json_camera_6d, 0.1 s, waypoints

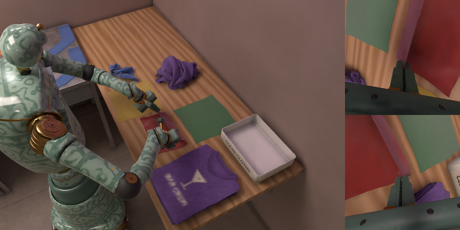R 18 124 1349, 41 15 90, 81 -51 -29, 2. L -83 -29 1486, 57 43 70, -71 69 16, 2. Base. Camera 1984, -3 -64 -77
{"right": {"position": [0.018, 0.124, 1.349], "rotation": [-0.412, -0.849, 0.329, 0.812, -0.507, -0.291], "gripper": 0.002}, "left": {"position": [-0.083, -0.029, 1.486], "rotation": [0.414, 0.586, -0.697, -0.708, 0.688, 0.158], "gripper": 0.002}, "base": [0.000, 0.000, 0.000]}

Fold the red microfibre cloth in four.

{"right": {"position": [-0.012, 0.137, 1.348], "rotation": [-0.399, -0.843, 0.360, 0.746, -0.527, -0.407], "gripper": 0.005}, "left": {"position": [-0.108, -0.018, 1.486], "rotation": [0.391, 0.599, -0.699, -0.646, 0.719, 0.254], "gripper": 0.005}, "base": [0.000, 0.000, 0.000]}
